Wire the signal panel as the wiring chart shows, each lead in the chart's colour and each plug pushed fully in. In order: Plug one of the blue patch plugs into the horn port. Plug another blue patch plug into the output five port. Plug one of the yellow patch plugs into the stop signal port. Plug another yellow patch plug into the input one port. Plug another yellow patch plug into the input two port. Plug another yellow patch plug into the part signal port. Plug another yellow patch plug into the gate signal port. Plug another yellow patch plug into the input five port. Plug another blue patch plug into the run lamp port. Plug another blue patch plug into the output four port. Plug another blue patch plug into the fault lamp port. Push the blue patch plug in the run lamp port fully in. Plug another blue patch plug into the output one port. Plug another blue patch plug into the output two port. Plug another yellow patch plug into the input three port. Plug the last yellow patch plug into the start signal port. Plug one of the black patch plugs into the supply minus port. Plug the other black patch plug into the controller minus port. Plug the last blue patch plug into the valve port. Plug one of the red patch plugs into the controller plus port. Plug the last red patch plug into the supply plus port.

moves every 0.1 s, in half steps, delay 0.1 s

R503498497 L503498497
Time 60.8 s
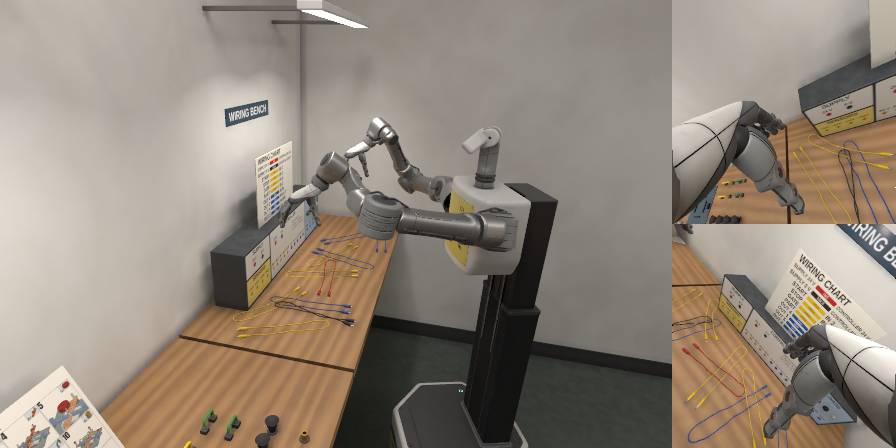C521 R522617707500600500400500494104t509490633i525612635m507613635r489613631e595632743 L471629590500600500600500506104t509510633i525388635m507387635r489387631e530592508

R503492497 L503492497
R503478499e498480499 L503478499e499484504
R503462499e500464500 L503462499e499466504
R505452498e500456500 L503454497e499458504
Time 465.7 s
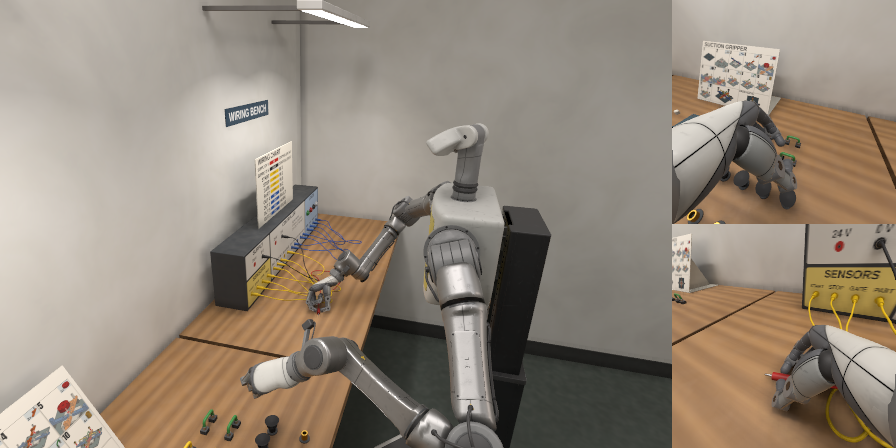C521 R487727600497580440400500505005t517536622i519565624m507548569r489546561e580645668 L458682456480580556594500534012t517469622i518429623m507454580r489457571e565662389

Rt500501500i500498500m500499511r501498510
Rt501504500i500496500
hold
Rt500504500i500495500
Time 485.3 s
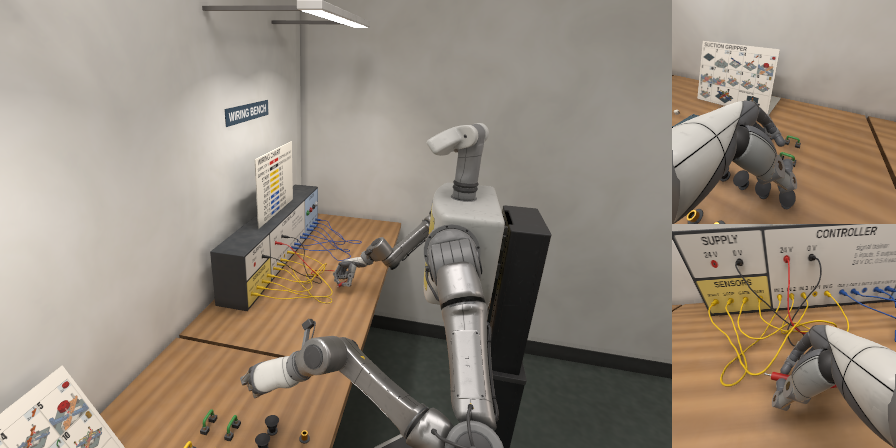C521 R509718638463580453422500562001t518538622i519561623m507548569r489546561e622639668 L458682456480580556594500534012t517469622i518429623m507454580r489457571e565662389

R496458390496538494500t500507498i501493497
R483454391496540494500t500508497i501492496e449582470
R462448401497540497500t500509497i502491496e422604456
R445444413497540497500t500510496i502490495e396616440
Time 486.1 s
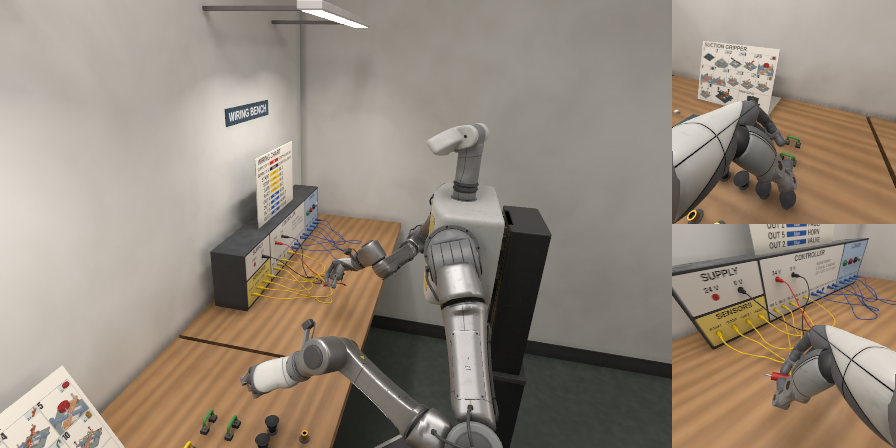C521 R488695602444580477475510596000t518539621i519561623m507549568r489547561e584675646 L457682456480580556594500534012t517469622i518429623m507454580r489457571e565662389

R398454515495542496500t500510497e371514435
R397460530494540498500t500510497e384498446
R397468536496540500500t500510497e391488449
R394476537496542500500t500510496e394480446
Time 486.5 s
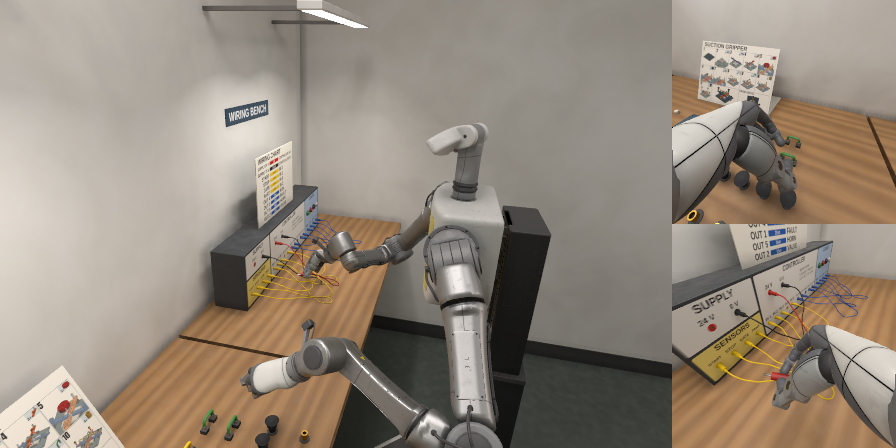C521 R468687606441580490501514599000t518539622i520561623m507549568r489547561e558675634 L458682456480580556594500534012t517469622i518429623m507454580r489457571e565662389

R391486534496540500500t500510496e397472444
R394496531496536500500t500510496e405468445
R409502526497522501500t500510496e427468460
R428504520499508502500t500510496e451470477
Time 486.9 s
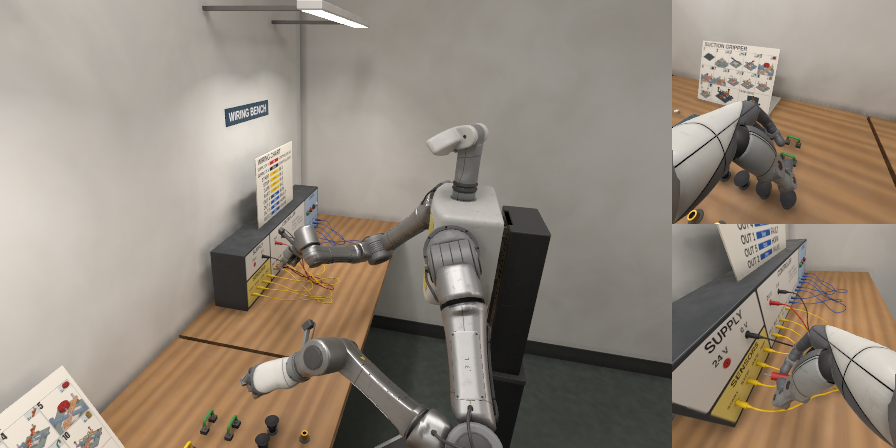C521 R444686614441581503529517594000t518539621i520561623m507549568r489547561e539669624 L457682456480580556594500534012t517469622i518429623m507454580r489457571e566661389

R453504517t500510496e468480488
R470502512t500510497e479486492
R483502506t500510497
R492500504t500510496
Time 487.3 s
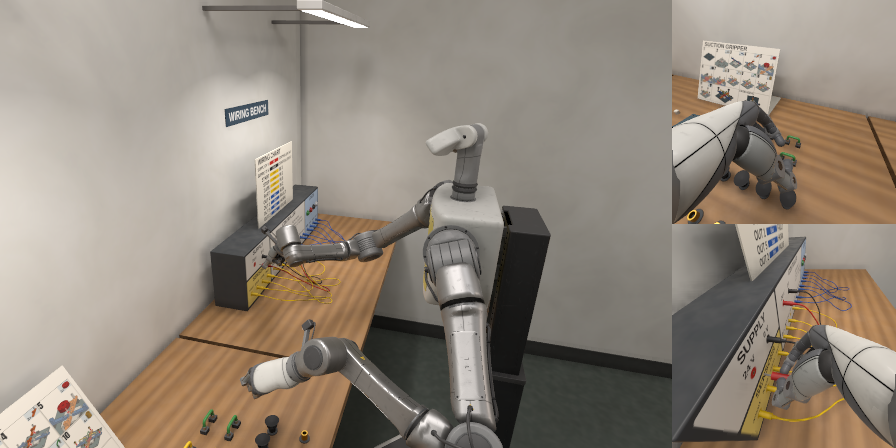C521 R434687617441581504530517594000t518539622i520561623m507549568r489547561e534665622 L458682456480580556594500534012t517469622i518429623m507454580r489457571e566661389

Rt500509497i501491496
Rt500505498i500495498m500500499
Rt500504499i500496499
Rt500504499i500496498m500499500
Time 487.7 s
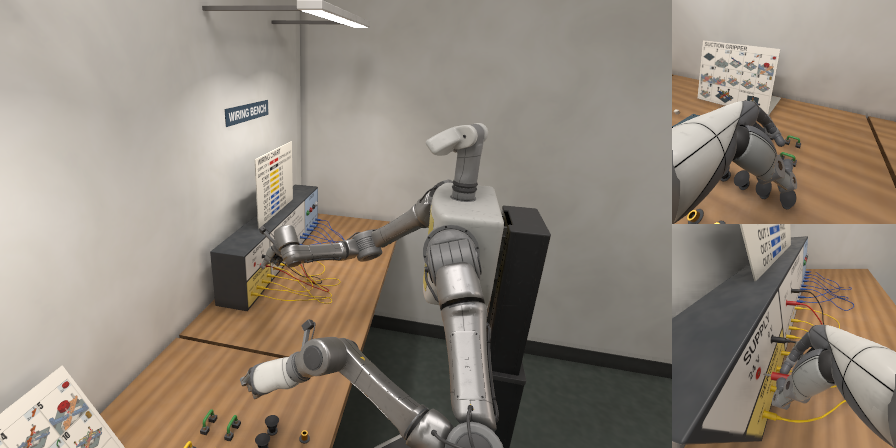C521 R433687617441580504530517594000t518539622i519561624m507549568r489547561e534665622 L458682456480580557594500534012t517469622i518429623m507454580r489457571e566661389

R502498501t500504499
Rt500504499m500500501
hold
R497500503499502497500
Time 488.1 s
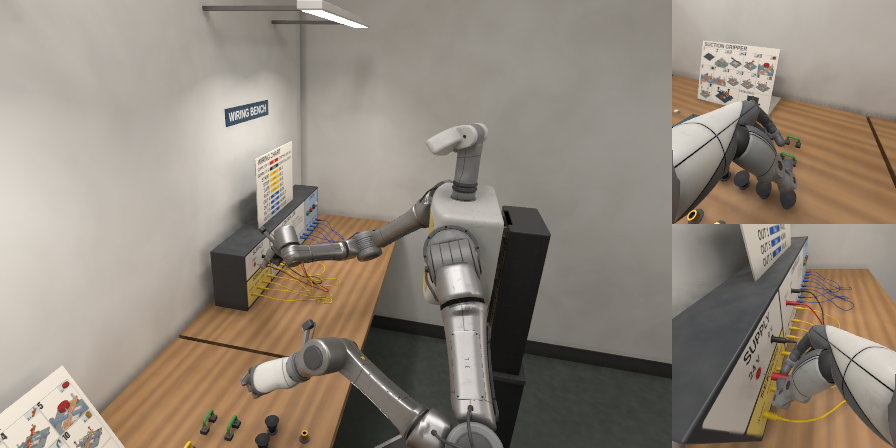C521 R433687617441580504530517594000t518538622i519561624m507548568r489547561e534665622 L458682456480580557594500534012t517469622i518429623m507454580r489457571e566661389

R492500504498504493500
R492498504
R492498504
R494498504
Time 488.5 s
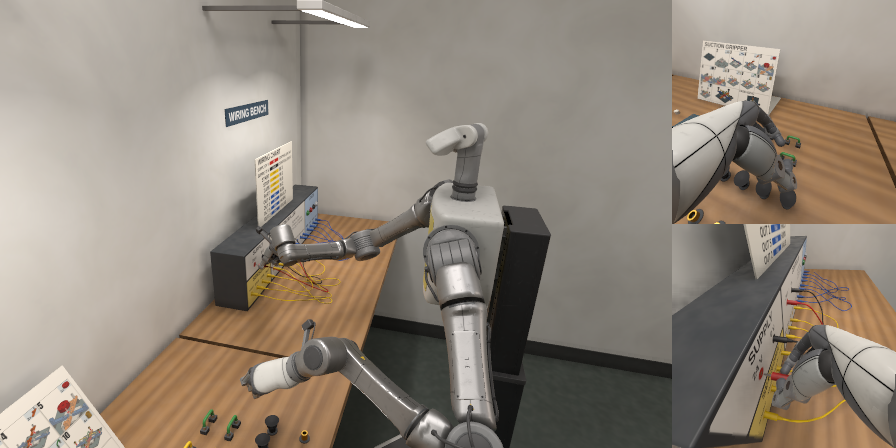C521 R431687618443582504532517593000t518538622i519561624m507549568r489547561e531664620 L457682456480580556594500534012t517469622i518429623m507454580r489457571e566661389

R496498505
R499498504
R499498502
hold
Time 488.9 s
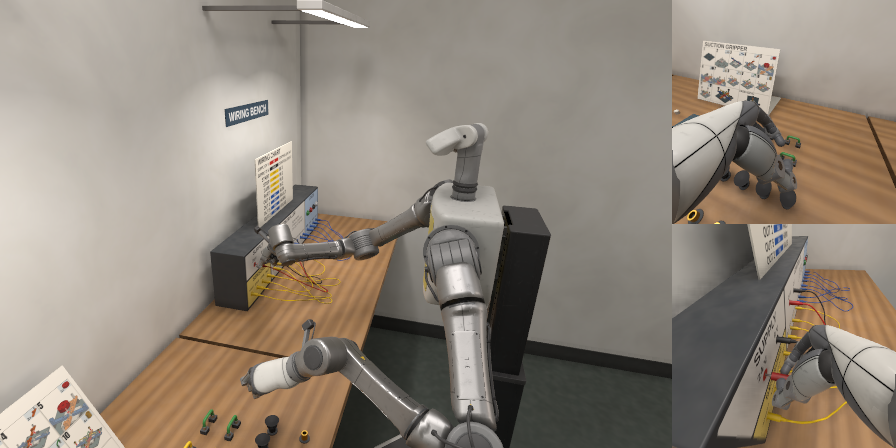C521 R430687618443582504532517593000t518538622i519561624m507549568r489547561e530663620 L458682456480580557594500534012t517469622i518429623m507454580r489457571e566661389

hold
Rt500506498i501493497m500500501r500499501
R501498503t500512496i502488494
R499498504t501518493i504482490
R495498502t501521490i504480487
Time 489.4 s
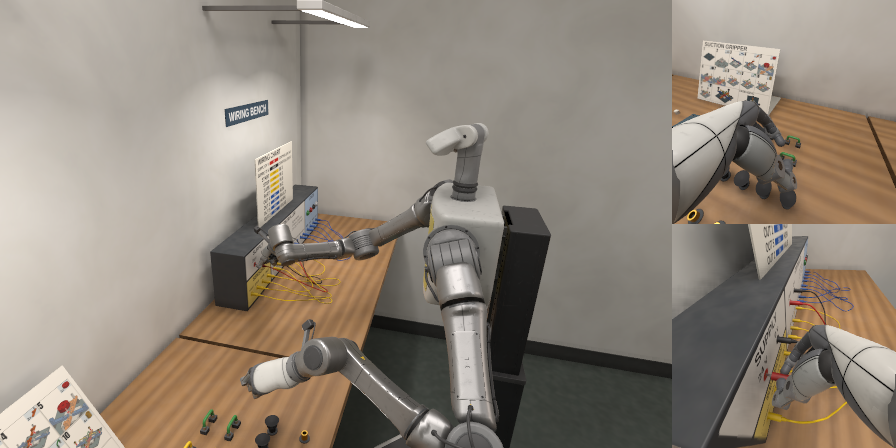C521 R430687618443582504532517593000t518539622i519561623m507549569r489546561e530663620 L458682456480580557594500534012t517469622i518429623m507454580r489457571e566661389

R492498504t502524489i505478486m500500499r500501499
R490498505t502525487i505478485
R490498505t502525488
R487498506t502525488i505478486
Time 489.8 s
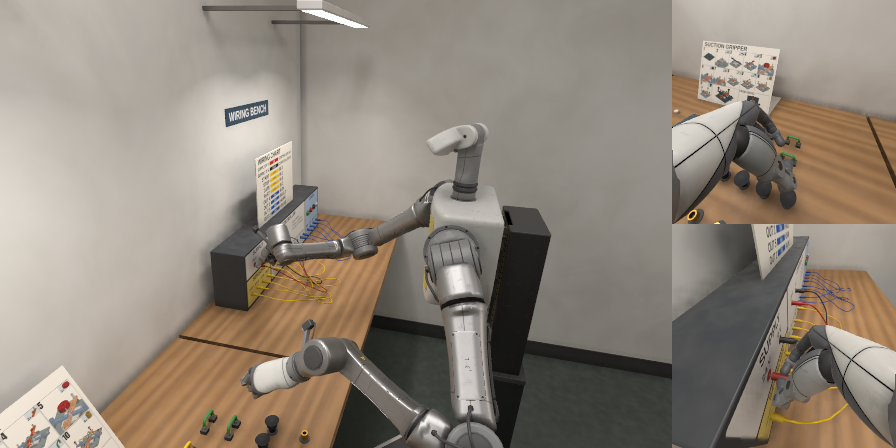C521 R428687618443582505532517593000t518539622i519560623m507549568r489547561e529662619 L458682456480580557594500534012t517469622i518429623m507454580r489457571e566661389

R487498506t502525488
R492500505t502525488
R492498504t502525488
Rt502526488
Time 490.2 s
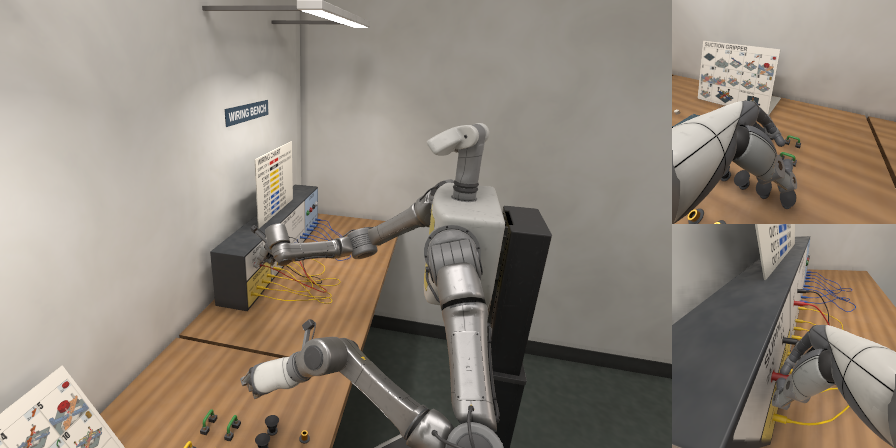C521 R427687619443582504532517593000t518539622i519559623m507549568r489547561e528661619 L458682456480580557594500534012t517469622i518429623m507454580r489457571e565661389

Rt502526488
Rt502526488
Rt502525488
Rt502525488
Rt501520491i503483490
R497500503t500507498i501494498
R499500502t500499500i499500500
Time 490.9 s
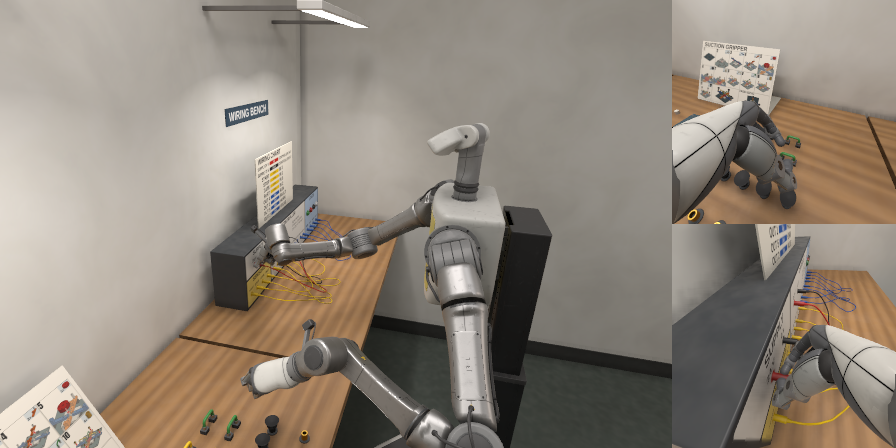C521 R427687619443582505532517593000t518538622i520560623m507549568r489547561e528662619 L458682456480580557594500534012t517469622i518429623m507454580r489457571e565661389

R499498502i499501500
R502500501t500499500
R504498500t500499500i500501500
R506490500t500497500i500502500
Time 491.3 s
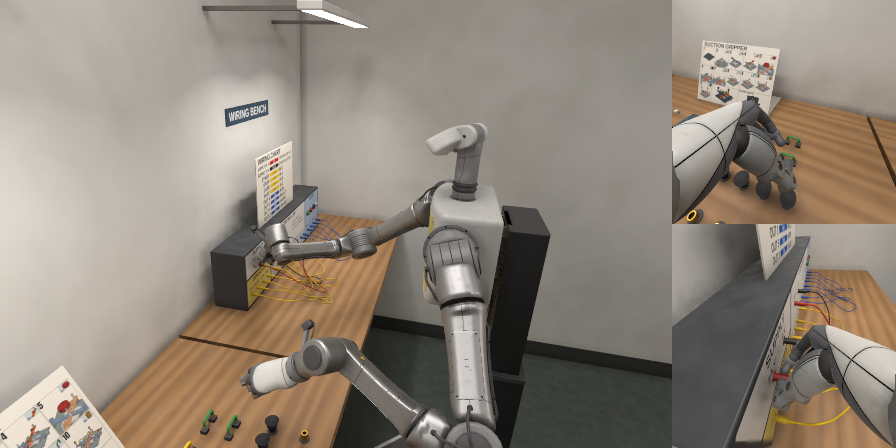C521 R427687619443582505532517593002t517537622i519562623m507549568r489547561e528662619 L457682456480580556594500534012t517469622i518429623m507454580r489457571e566661389

R512472502t499493500i499509500m500499503r500499503e498490512
R525454503m500499507r500499506
R551450495t500497500m500498508r500499506
R568454483t500499500m499500507r500499506e526528499
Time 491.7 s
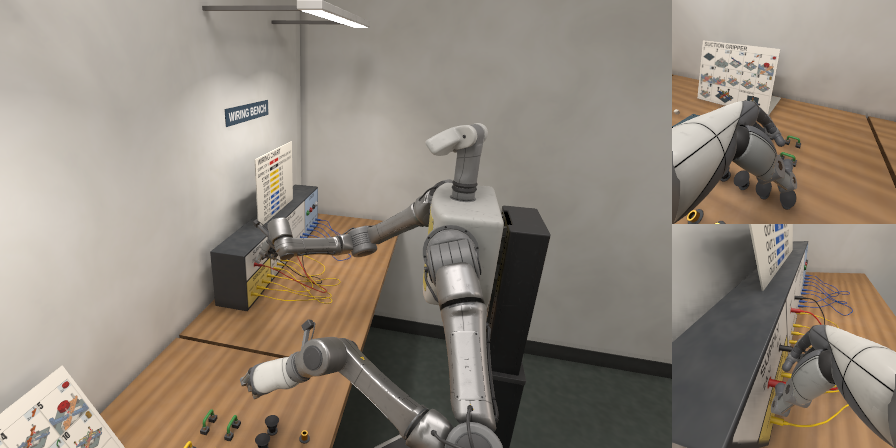C521 R433679618443582504532517593012t516531622i518570623m507547575r489545566e530662622 L457682456480580557594500534012t517469622i518429623m507454580r489457571e566661389

R563466481499500502500t499496500i499504500m499500505r500498505e530574419
R552486487500500500500t499493500i499507500e528582385
R549498488t498490500i498510500m500500502e524560400
R545496489t498489503i499511503e520540418
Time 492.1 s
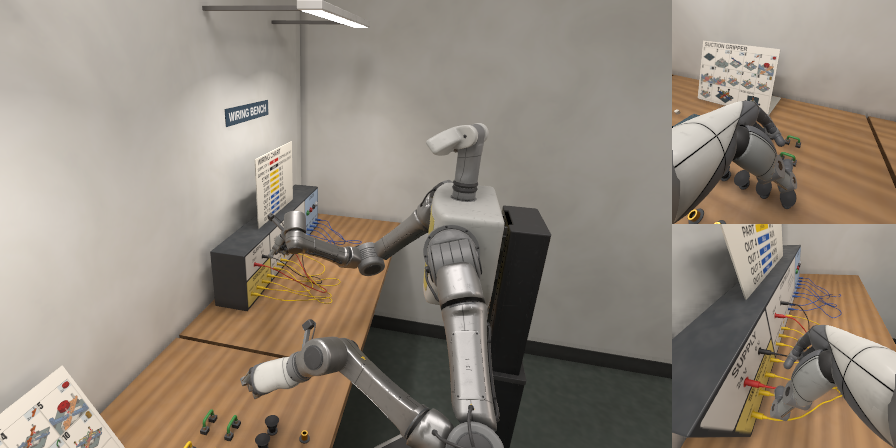C521 R445674615443582503531518593022t515524622i517578623m506547580r489543571e537676605 L458682455480580557594500534012t517469622i518429623m507454580r489457571e566661389

R544494491t497488506i499511506e518532428
R561490484t497486509i500507508e526534414
R589484473t498491508i500508508e539538389
R597484470t499496504e542530392
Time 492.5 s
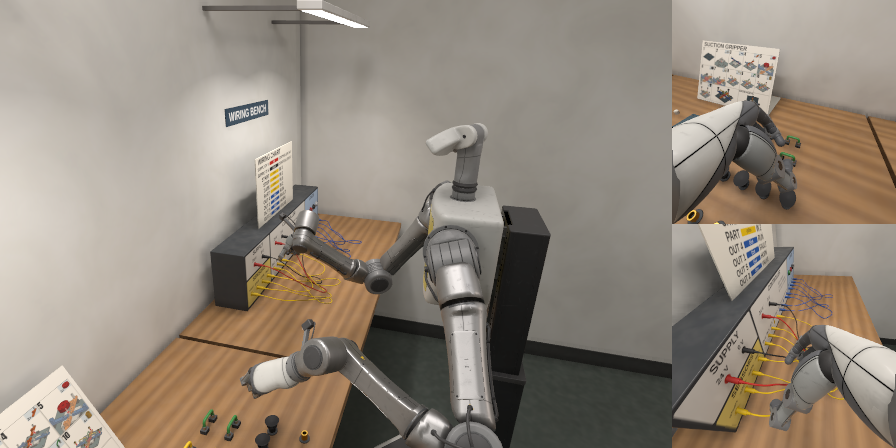C521 R458671611443582503531518593045t512508631i516591633m507547580r489543571e544684586 L457682456480580556594500534012t517469622i518429623m507454580r489457571e566661389

R582488475501504498500e535520419
R550492487t500499500e520508452
R518498498t500501500e507502481
Rt500500501e500500494
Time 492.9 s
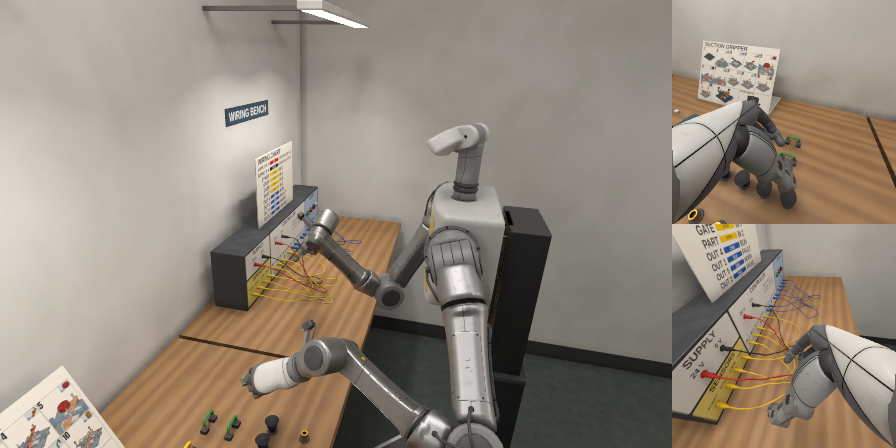C521 R470669607443582504532518593046t512508633i516594635m507547580r489543571e549687574 L458682456480580557594500534012t517469622i518429623m507454580r489457571e565661389

hold
R504498500
hold
hold
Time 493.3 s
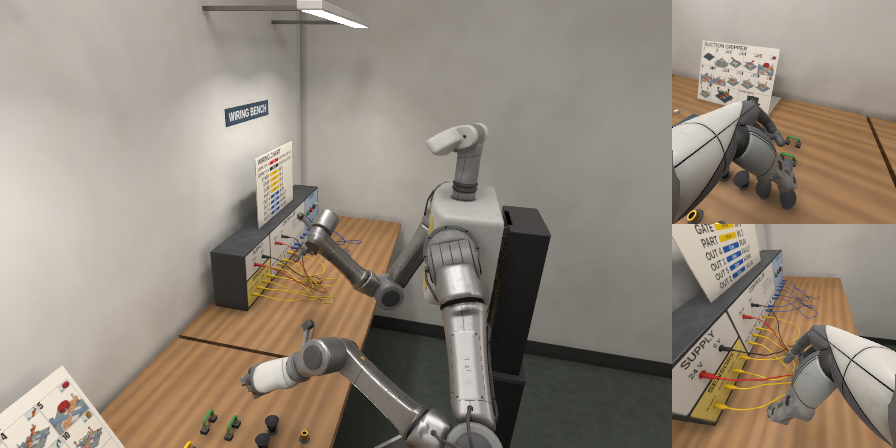C521 R470670607443582505533517593046t512508634i516594635m507547580r489543571e549687574 L458682456480580557594500534012t517469622i518429623m507454580r489457571e566661389

hold
hold
hold
hold
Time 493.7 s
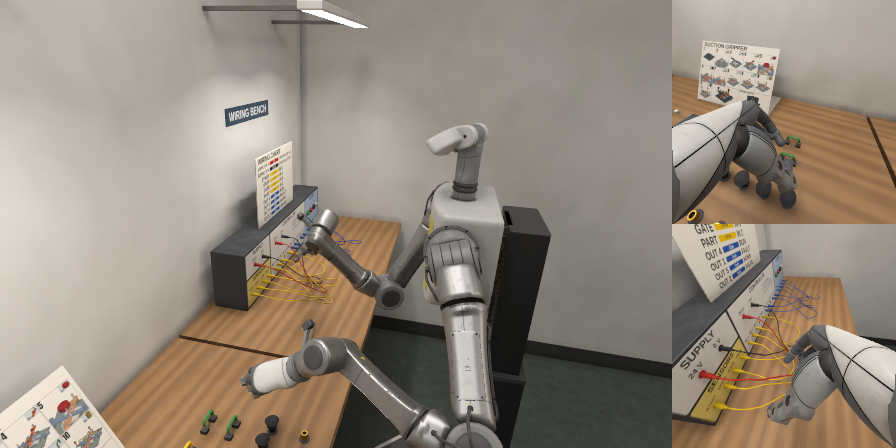C521 R470670607443582505533517593046t512508634i516594635m507547580r489543571e549687574 L458682456480580556594500534012t517469622i518429623m507454580r489457571e565661389

hold
hold
hold
hold
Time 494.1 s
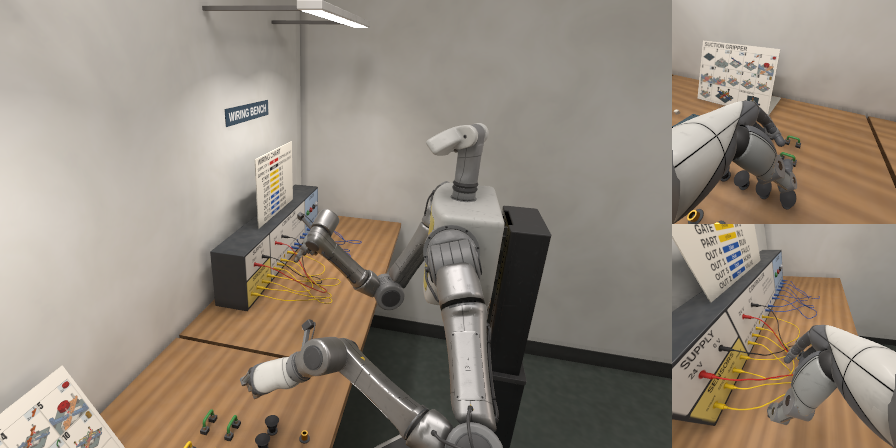C521 R470670607443582505533517593046t512508634i516594635m507547580r489543571e549687574 L458682456480580557594500534012t517469622i518429623m507454580r489457571e566661389

done
